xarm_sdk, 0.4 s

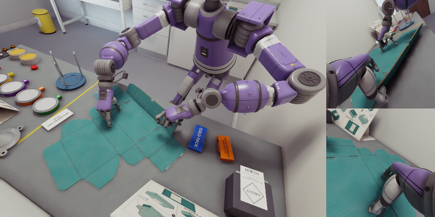R 648 -60 815, -9 15 -99, 83 56 1, 62, tips 18 -7 123, 16 96 126, 6 44 74, -10 40 66. L 518 151 840, 19 -15 -97, -78 58 -24, 32, tips 16 -15 108, 16 -79 109, 6 -44 74, -10 -40 66. Base. Camera 844 378 1378, -53 -42 -74, -68 73 8
right.set_servo_cartesian([648.4, -60.1, 815.3, 179.4, -9.8, 124.0])
right.set_gripper_position(547)
right.move_thumb(18.2, -6.8, 123.1)
right.move_index(15.6, 96.0, 125.8)
right.move_middle(6.0, 43.9, 74.0)
right.move_ring(-10.1, 40.0, 66.2)
left.set_servo_cartesian([517.7, 151.2, 840.1, -166.0, -0.1, -126.6])
left.set_gripper_position(279)
left.move_thumb(15.8, -14.6, 107.8)
left.move_index(15.6, -78.8, 108.8)
left.move_middle(6.1, -43.5, 74.3)
left.move_ring(-9.9, -40.1, 66.0)
base.move(0.0, 0.0, 0.0)

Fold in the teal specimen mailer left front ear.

right.set_servo_cartesian([644.1, -60.4, 802.4, 179.9, -10.0, 124.2])
right.set_gripper_position(538)
right.move_thumb(19.1, -7.1, 123.0)
right.move_index(16.4, 92.3, 126.6)
right.move_middle(6.0, 43.9, 73.9)
right.move_ring(-10.1, 40.0, 66.1)
left.set_servo_cartesian([566.0, 134.2, 854.3, -166.0, -0.2, -139.5])
left.set_gripper_position(275)
left.move_thumb(15.6, -14.7, 107.8)
left.move_index(15.2, -78.7, 108.8)
left.move_middle(6.2, -43.5, 73.9)
left.move_ring(-9.9, -40.1, 65.7)
base.move(0.2, -0.1, 0.0)
